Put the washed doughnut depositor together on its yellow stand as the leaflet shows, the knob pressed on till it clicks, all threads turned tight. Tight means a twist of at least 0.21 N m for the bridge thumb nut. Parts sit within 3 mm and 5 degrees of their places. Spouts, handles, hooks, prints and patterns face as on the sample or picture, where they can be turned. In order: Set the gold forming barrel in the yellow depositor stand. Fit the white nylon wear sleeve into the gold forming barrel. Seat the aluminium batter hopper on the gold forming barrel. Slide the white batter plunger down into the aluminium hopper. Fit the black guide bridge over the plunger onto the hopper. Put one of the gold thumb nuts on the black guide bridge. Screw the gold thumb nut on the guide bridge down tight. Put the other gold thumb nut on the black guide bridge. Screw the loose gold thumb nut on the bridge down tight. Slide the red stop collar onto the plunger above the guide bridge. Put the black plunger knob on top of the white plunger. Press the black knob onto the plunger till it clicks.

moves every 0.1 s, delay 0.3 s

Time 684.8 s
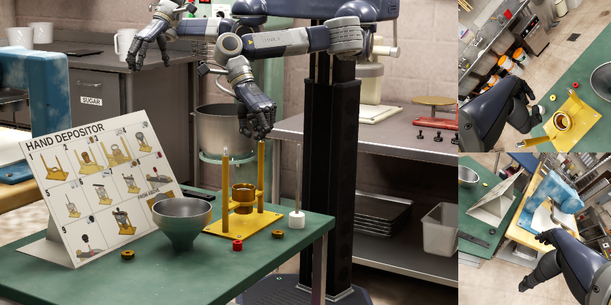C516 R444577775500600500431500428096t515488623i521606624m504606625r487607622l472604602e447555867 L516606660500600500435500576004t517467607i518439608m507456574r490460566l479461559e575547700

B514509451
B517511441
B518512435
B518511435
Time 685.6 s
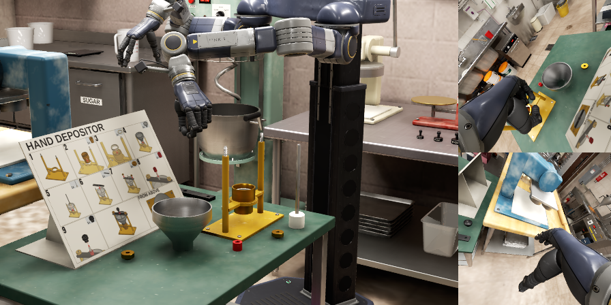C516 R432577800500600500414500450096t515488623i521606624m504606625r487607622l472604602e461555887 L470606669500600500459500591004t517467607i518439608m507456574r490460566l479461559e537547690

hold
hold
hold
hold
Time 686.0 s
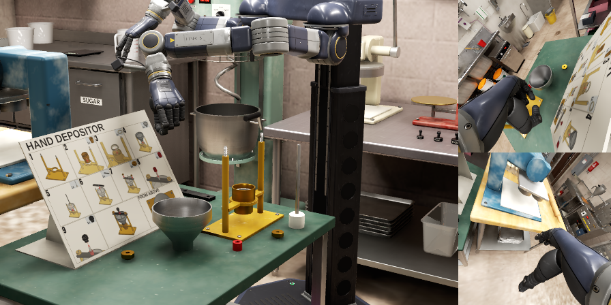C516 R431577806500600500411500455096t515488623i521606624m504606625r487607622l472604602e465555891 L460606673500600500465500594004t517467607i518439608m507456574r490460566l479461559e528547690

hold
hold
hold
hold
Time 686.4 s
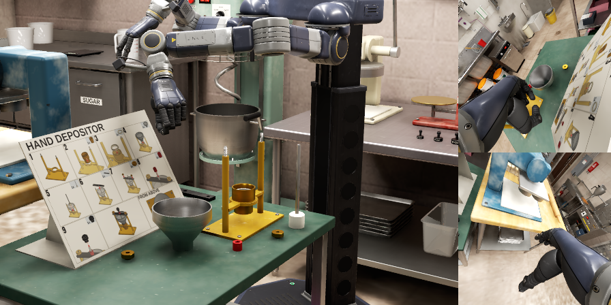C516 R431577805500600500411500455096t515488623i521606624m504606625r487607622l472604602e464555890 L460606673500600500465500594004t517467607i518439608m507456574r490460566l479461559e529547690

Li500500501
Lt500506507i499493509m499500508
Lt500521516i498478517m498490530
Lt500534517i504464515m498464546
Lt499536509i506466506m499444539
Lt498524501m501450519
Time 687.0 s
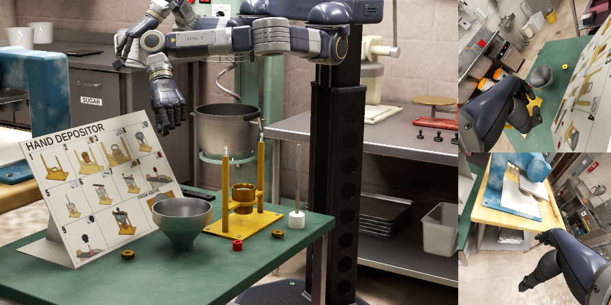C516 R431577805500600500411500455096t515488623i521606624m504606625r487607622l472604602e464555890 L460606673500600500465500594010t517470611i517434614m506457580r490460566l479461559e529547690

Lt498512497i503492498m502471503
Lm502489499
Lm501496500
Lt500501500
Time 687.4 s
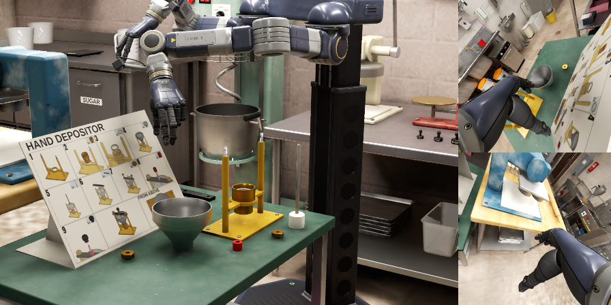C516 R431577805500600500411500455096t515488623i521606624m504606625r487607622l472604602e464555890 L460606672500600500465500594096t516509624i522395625m505400626r490460566l479461559e529547690

hold
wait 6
L502502493500502500500t500490502i501505501m500505500
L503505485500505500500t500483502i501511501m500512500
L505508477500508500500m500511500
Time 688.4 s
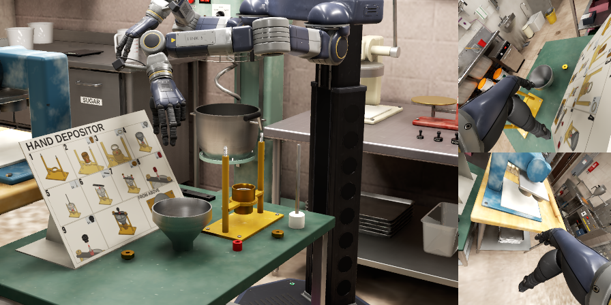C516 R431577805500600500411500455096t515488623i521606624m504606625r487607622l472604602e464555890 L460606672500600500465500594096t515512623i523396625m506394626r490460566l479461559e529547690

L506509471500510500500t499490500i500505499m500511500
L507511466500511501500t499492500i500506499m500512500
L508513464500512501500t500490499i500509499m500512499e517504490
L507513462500513500500t500490500i500509500m500512500
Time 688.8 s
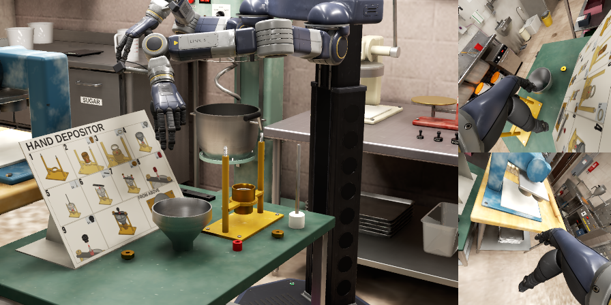C516 R431577805500600500411500455096t515488623i521606624m504606625r487607622l472604602e464555890 L461609665501600500473500596075t516496625i524408626m506405626r490460566l479461559e533549687

L507512462500514500500t500491500i500511500m500512500
L507512464500514501500t500491500i500512500m500512500
L506512466500514501500t500491500i500512500m500511500
L506511469499514501500t500492500i500506500m500505500
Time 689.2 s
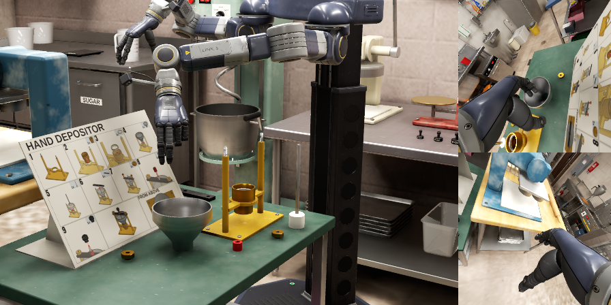C516 R431577805500600500411500455096t515488623i521606624m504606625r487607622l472604602e464555890 L464615649501600500492500600051t515485625i524417626m506420625r490460566l479461559e541552682

L506510472499514501500t500496500i500506500m500504500e510507496
L505509475500514500500t500499499i500503499
L504509476500513500500t501495498i500505499m500504499r500500499l500500499
L505510476500510501500t500497500i500502500m500501500r499500500l500501500
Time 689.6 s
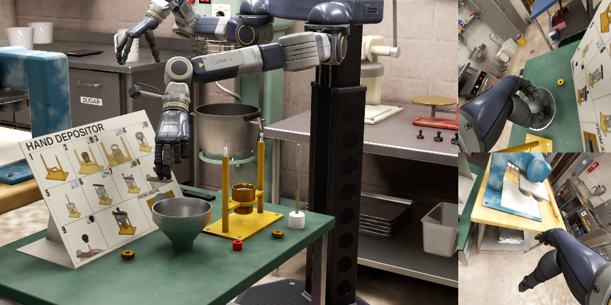C516 R431577805500600500411500455096t515488623i521606624m504606625r487607622l472604602e464556890 L466620634500600500513500599029t515475625i524430626m506432625r490460566l479461559e547556680

L505512475500508501500t500494499i499503500m500502499r500499498l500500499
L505513476t500495499r500500497l500500497
L504513478499502500500t500502500i500499500m500499500r500500501l500500501
L504512483m500498501
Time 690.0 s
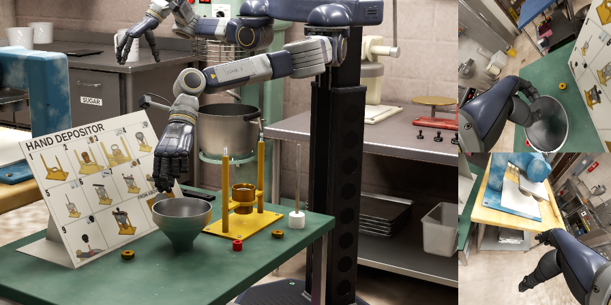C516 R431577805500600500411500455096t515488623i521606624m504606625r487607622l472604602e464556890 L467624624500600500529500596022t515471624i524434625m506435625r490460565l479461559e548560679

L503510489r500500502l500500502
L502505495t500502501r500500501
hold
hold
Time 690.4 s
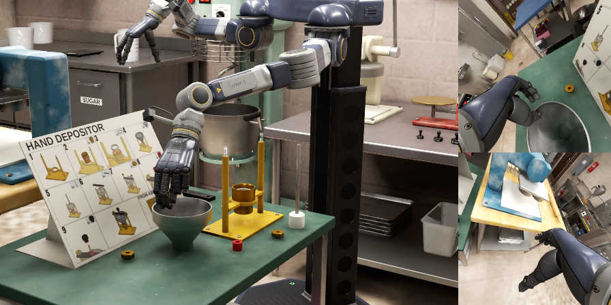C516 R431577805500600500411500455096t515488623i521606624m504606625r487607622l472604602e464556890 L469631614500600500533500594022t515471624i523434625m506434625r490460566l478461559e544567681

hold
L501499501
hold
L500499502
hold
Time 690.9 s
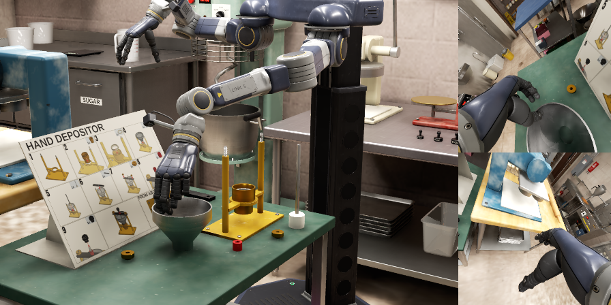C516 R431577805500600500411500455096t515488623i521606624m504606625r487607622l472604602e464556890 L469632613500600500533500594024t515473625i524434625m506434625r490460566l478461560e544567681

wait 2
L501504502
L501509502
L500513501
L500514501
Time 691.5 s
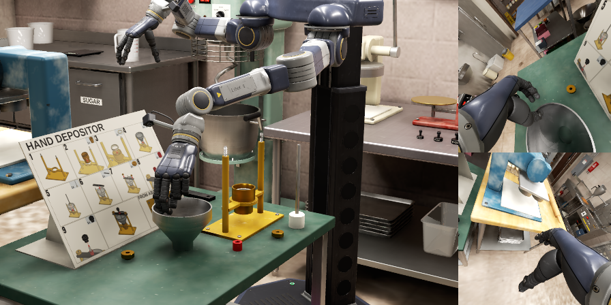C516 R431577805500600500411500455096t515488623i521606624m504606625r487607622l472604602e464556890 L469632613500600500533500594024t515473625i524434625m506434625r490460566l478461560e544567681

L501512501
L502508501
hold
hold
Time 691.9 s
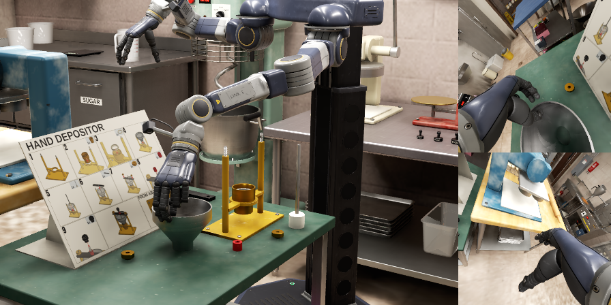C516 R431577805500600500411500455096t515488623i521606624m504606625r487607622l472604602e464556890 L469637613500600500533500594024t515473625i524434625m506434625r490460566l478461560e543570682

L501499501
Lt500494500i500505500m500505500
hold
Lt500494500i500505500m500505500
Lt500495500i500505500m500505500
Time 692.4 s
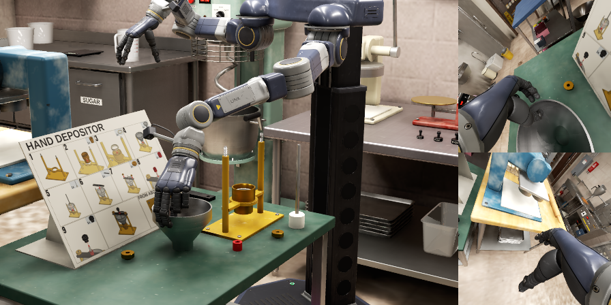C516 R431577805500600500411500455096t515488623i521606624m504606625r487607622l472604602e464556890 L469639613500600500533500594024t515473625i524434625m506434625r490460566l478461560e542572682

Lt500495500i500505500m500505500
Lt500495500i500505500m500505500
Lt500495500i500505500m500505500
Lt500495500i500505500m500505500
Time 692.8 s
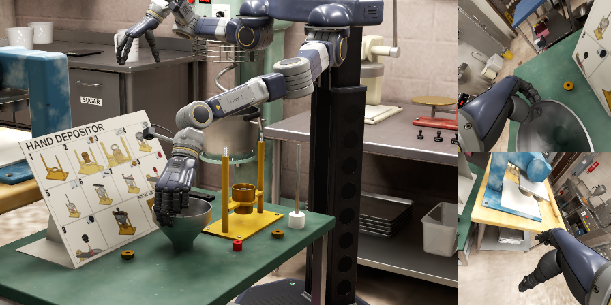C516 R431577805500600500411500455096t515488623i521606624m504606625r487607622l472604602e464556890 L469639613500600500533500594011t515466625i524440625m506440625r490460566l478461560e542572682

Lt500498500i500503500m500501500
Lt502481492i498508496m499509495r500499499l501500499
Lt505463479i496516491m498517489r500500497l501500497
Lt508454468i494522487m498523484
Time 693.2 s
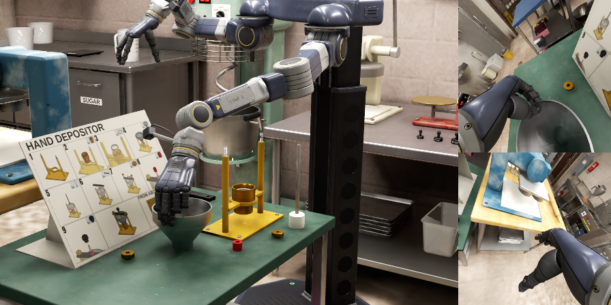C516 R431577805500600500411500455096t515488623i521606624m504606625r487607622l472604602e464556890 L469639613500600500533500594000t515461625i524446626m506446626r490460566l478461560e542572682

Lt507456469r500500497l501500497
L501496501t507456469m497523485r500500497l501499497
L501490501t507456470i493523488r500500497
L501484501r500500497l500500498
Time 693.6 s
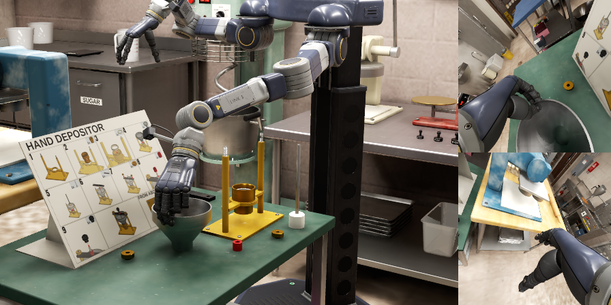C516 R431577805500600500411500455096t515488623i521606624m504606625r487607622l472604602e464556890 L469640613500600500533500594000t516458624i525448625m507447625r490460564l479461557e542572682

L501479501r500499497l500500498
L502470502501499500500
L502461503
L502455504501498500500t508455469r499499498l500499499e502476498
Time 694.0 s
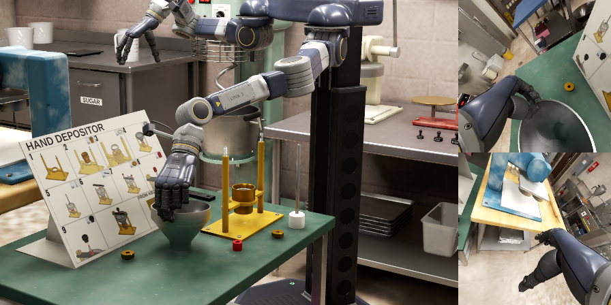C516 R431577805500600500411500455096t515488623i521606624m504606625r487607622l472604602e464556890 L469636613500600500533500594000t515459624i524448625m506447625r490460560l479460554e543569681

L503452505501498500500e502473499
L504452508501498500500e503473499
L505453511501498499500r500499499l500499499
L507456516502496499500
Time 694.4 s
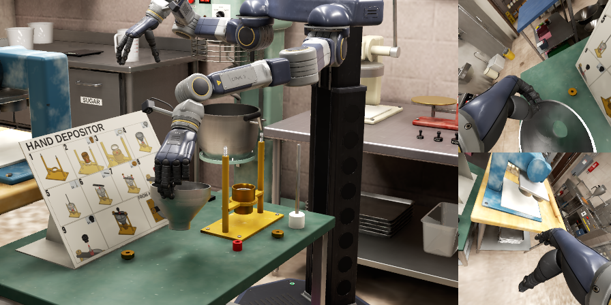C516 R431577805500600500411500455096t515488623i521606624m504606625r487607622l472604602e464556890 L469622614500600500532500595000t515459624i524448625m506447625r490459558l479460552e545562680

L510460523503494500500
L511469528503494500500
L512482529502494499500
L515493531502494499500e515502496
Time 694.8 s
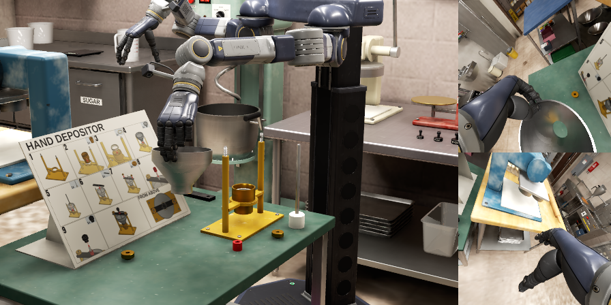C516 R431577805500600500411500455096t515488623i521606624m504606625r487607622l472604602e464556890 L471602618500600502527498596000t515459624i524448625m506447625r490458556l478459551e549551679

L519498533503493499500e520510495
L526499533503493499500e523509495
L532499531503492500500e527506496
L536499526503492500500e529501498
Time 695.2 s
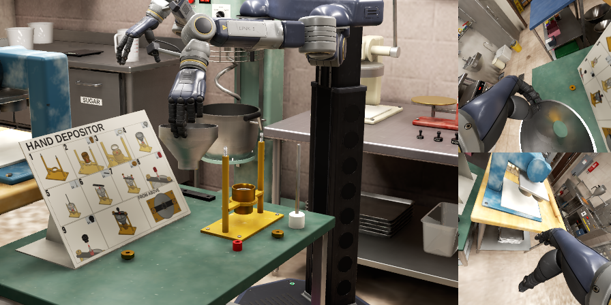C516 R431577805500600500411500455096t515488623i521606624m504606625r487607622l472604602e464556890 L477593632500600504517495598000t515459624i524448625m506447625r490458556l478458551e559547678

L537499519503493499500
L537500513504494499500
L536502510504493500500
L536508508503493500500e529503503
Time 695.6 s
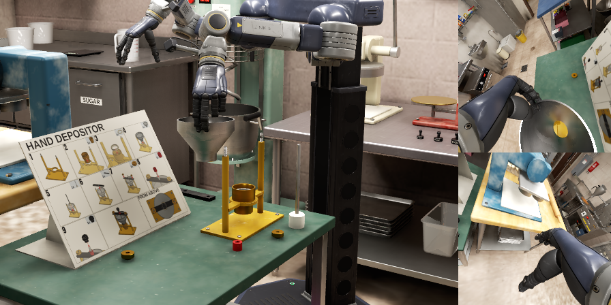C516 R431577805500600500411500455096t515488623i521606624m504606625r487607622l472604602e464556890 L489593643500600507507493600000t515459624i524448625m506447625r490458556l478458551e569548676

L535517508503494500500
L528522507502496499500
L515521504501498500500
L505514501501499500500
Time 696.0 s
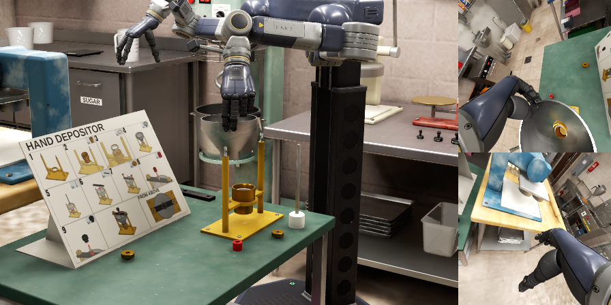C516 R431577805500600500411500455096t515488623i521606624m504606625r487607622l472604602e464556890 L504595648499599511497489599000t515459624i524448625m506447625r490458556l478458551e583549677

L501506501
hold
hold
hold
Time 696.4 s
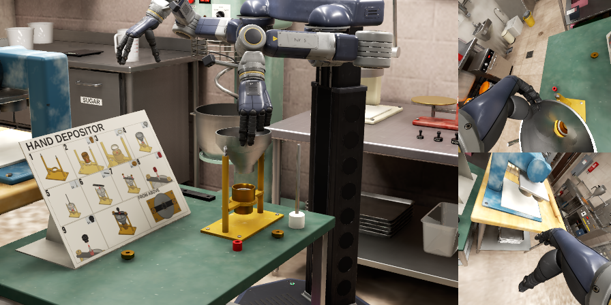C516 R431577805500600500411500455096t515488623i521606624m504606625r487607622l472604602e464556890 L512604649499599512493488599000t515459624i524448625m506447625r490458556l478458551e589553678

L501504501501500501500
L502509500502500501500
L502512500503500501500e502505500
L502512500503500502500
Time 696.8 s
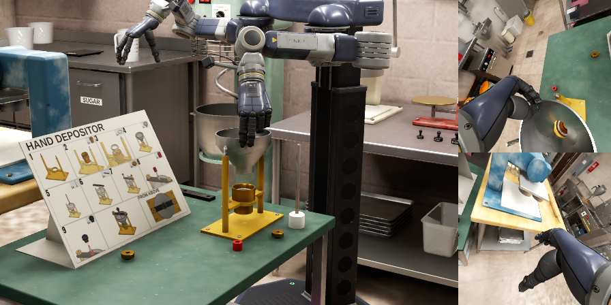C516 R431577805500600500411500455096t515488623i521606624m504606625r487607622l472604602e464556890 L512604650499599513493487599000t515459624i524448625m506447625r490458556l478458551e589554678

L501513501
L501513501
L501510501
L501507501
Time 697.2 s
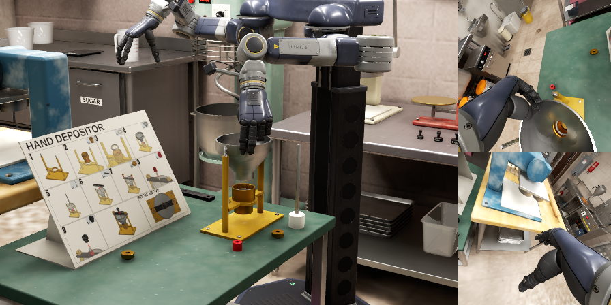C516 R431577805500600500411500455096t515488623i521606624m504606625r487607622l472604602e464556890 L512609649497599516493484598000t515459624i524448625m506447625r490458556l478458551e591556678

L501505501
L500505501
L500505501
L501505501
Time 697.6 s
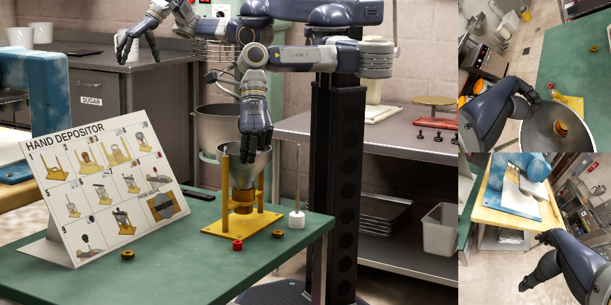C516 R431577805500600500411500455096t515488623i521606624m504606625r487607622l472604602e464556890 L512614649497599516493484598000t515459624i524448625m506447625r490458556l478458551e591559678

hold
hold
hold
L501499501500500500500t503474488i497512495m499512494
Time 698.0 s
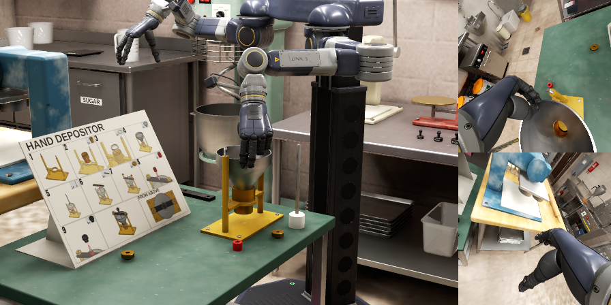C516 R431577805500600500411500455096t515488623i521606624m504606625r487607622l472604602e464556890 L512618649497599516493484598000t515459624i524448625m506447625r490458556l478458551e591561678

Lt500499500i500501500m500501500
Lt500501500i500499500m500499500
Lt500502499i500497500m500497500
Lt500502499i500496500m500496500
Lt500508499i500492500m500492500r500501502l500501501
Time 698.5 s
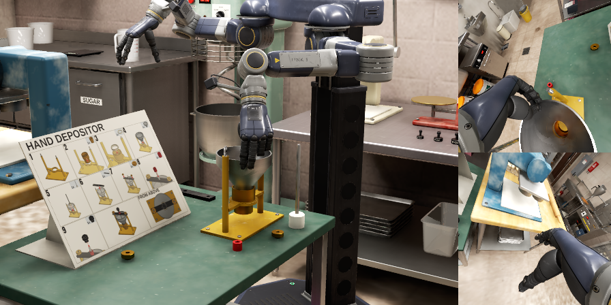C516 R431577805500600500411500455096t515488623i521606624m504606625r487607622l472604602e464556890 L512617649497599516493484598000t515460625i524447625m507447625r490458556l478458551e591561678

Lt500511500i500490500m500490500r500503503l501503503
Lt500508500m500493500r500501506l501502505
Lr500500504l500501503
Lr500501503l500500502
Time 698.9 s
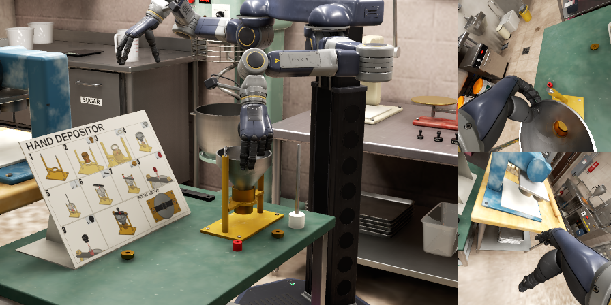C516 R431577805500600500411500455096t515488623i521606624m504606625r487607622l472604602e464556890 L512617649497599516493484598008t515464624i524442625m507442625r490458557l478459551e591561678

L500496501r500500502l500500502
L500489501r500500502
L501485501r500500502l501500502e499489500
L501484501r500500502l501500502
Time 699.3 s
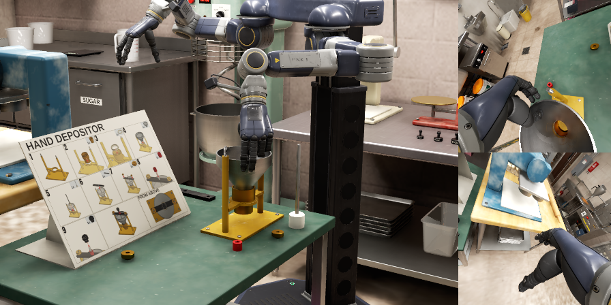C516 R431577805500600500411500455096t515488623i521606624m504606625r487607622l472604602e464556890 L512617649497599516493483598023t515472624i524435625m507435625r490460562l478461556e591561678

L501488501r500500502
Ll500500501
L501498501l500500501
hold
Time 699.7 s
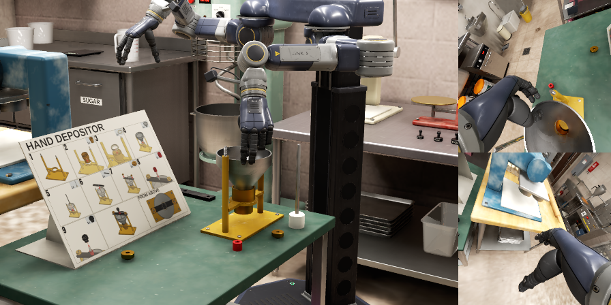C516 R431577805500600500411500455096t515488623i521606624m504606625r487607622l472604602e464556890 L512612649497599516493484598023t515472624i524435625m507435625r490460565l479461558e591558678

hold
R501497501e500497499 L500497501e498498499
R501491501e500491499 L500491501e498492499
R501483501e499485499 L501483501e498486499
R501477501e499479498 L501477501e498480499
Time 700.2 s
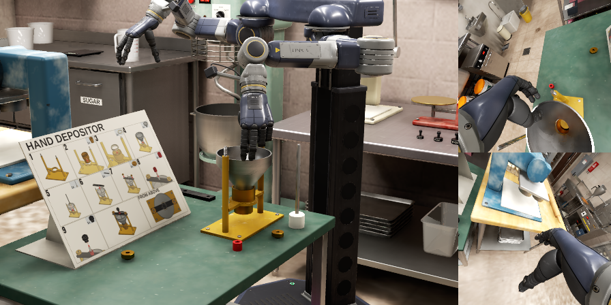C516 R431577805500600500411500455096t515488623i521606624m504606625r487607622l472604602e464556890 L512611650497599516493483598023t515472624i524435625m507435625r490460566l479461560e591557678

R501475501e499477498 L501474501e498477499
R501476501e499477499 L501475500e498477500
R501477501e499478499 L501477500e498478500
R501480501e500479500 L501480501e498479500
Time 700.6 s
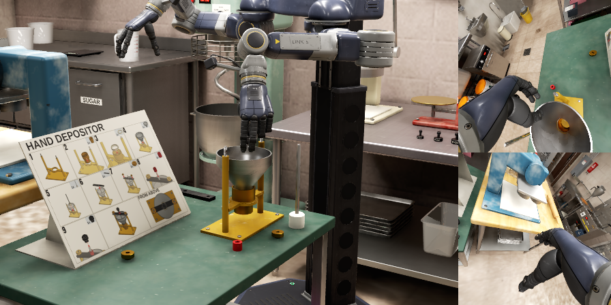C516 R431569805500600500411500455096t515488623i521606624m504606625r487607622l472604602e464547890 L512603650497599516493484598023t515472624i524435625m507435625r490460566l479461560e591549678

R501485501e500484500 L501486501e498483499
Re500491500 L501493501e497491499
hold
hold
